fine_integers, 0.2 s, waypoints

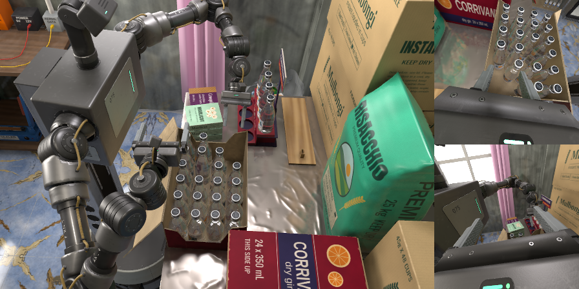R 328 -159 552, -11 99 -7, 99 12 11, 110. L 480 138 285, 6 -74 -67, -100 -8 -1, 54. Base. Camera 585 -768 1279, -11 62 -78, 98 20 1
32766,-15873,55177,-11160,-13899,-11733,11000,48021,13788,28451,18040,-16743,8093,5354,0,0,0

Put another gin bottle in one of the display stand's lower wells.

32766,-15870,55216,-11153,-13898,-11738,11000,45821,10333,27170,16420,-17968,7190,5354,-1,0,-4
